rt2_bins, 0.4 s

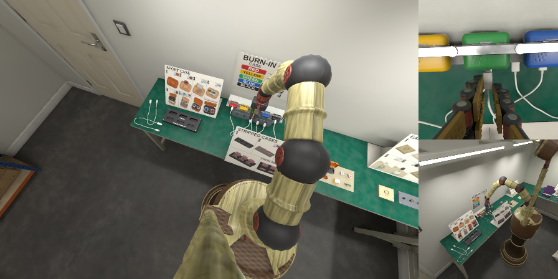R 645 120 130, -1 0 -100, 1 -100 0, 11. Base. Camera 31 214 1093, 33 13 -93, 35 -94 0

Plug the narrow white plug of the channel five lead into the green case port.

0 134 128 129 128 128 128 255 128 128 128
